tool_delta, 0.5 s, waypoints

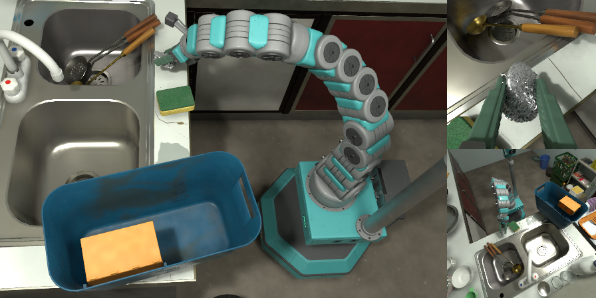R -68 946 764, -51 79 35, 58 1 82, 32. Camera 1816, 9 88 46, 100 -10 0

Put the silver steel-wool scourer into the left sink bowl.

R490387506511495495499
